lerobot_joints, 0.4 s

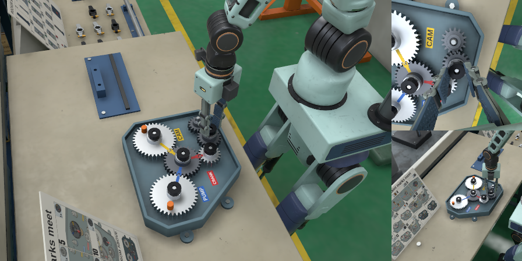R joints -12 9 -20 145 6 26 -127, 299 -32 101, 0 0 -100, -91 -41 1, 31. Torso joints 405. Base. Camera 605 551 828, -27 -60 -75, -94 34 7
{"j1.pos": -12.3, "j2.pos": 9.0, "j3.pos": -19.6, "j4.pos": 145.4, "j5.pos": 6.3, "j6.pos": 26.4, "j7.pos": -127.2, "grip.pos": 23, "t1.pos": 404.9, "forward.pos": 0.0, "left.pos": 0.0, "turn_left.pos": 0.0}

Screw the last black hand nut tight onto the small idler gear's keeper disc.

{"j1.pos": -12.3, "j2.pos": 9.0, "j3.pos": -19.6, "j4.pos": 145.4, "j5.pos": 6.3, "j6.pos": 26.4, "j7.pos": -127.3, "grip.pos": 33, "t1.pos": 404.9, "forward.pos": 0.0, "left.pos": 0.0, "turn_left.pos": 0.0}
